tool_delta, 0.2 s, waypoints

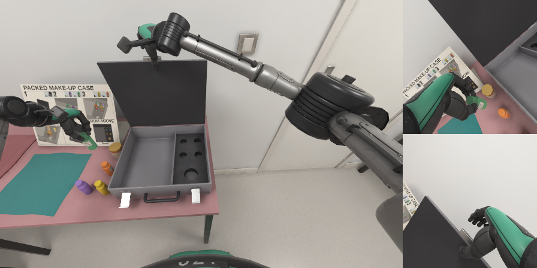R -176 186 548, -30 81 51, -43 -59 68, 63, tips 14 8 125, 21 87 125, 4 87 125, -12 88 122, -27 89 109. L -423 397 381, 0 100 1, -4 1 -100, 15, tips 15 -29 124, 24 -56 125, 6 -60 125, -10 -43 56, -22 -42 51. Base. Head -3 44. Camera 611, 0 72 69, 100 0 0

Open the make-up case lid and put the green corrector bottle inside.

R476533522501497503501t500499499i500500500m500500500r500500500l500501500 L500500500500500500485t501484496i499506498m500509495r500500500l501501500 B500500500 E500500
